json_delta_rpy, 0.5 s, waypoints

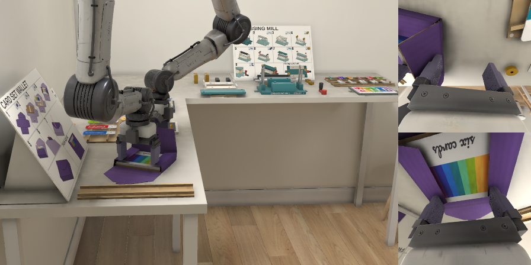R -56 38 837, 0 0 -100, 100 9 0, 94. L -84 200 852, 2 -15 -99, -9 98 -15, 85. Base. Camera 707 -1215 1384, -39 87 -31, 91 42 1

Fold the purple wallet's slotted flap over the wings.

{"right": {"position": {"x": -0.4, "y": -0.3, "z": -0.8}}, "left": {"position": {"x": 3.3, "y": -29.3, "z": 0.0}, "rotation": {"roll": 8.4, "pitch": 0.9, "yaw": 0.0}}}
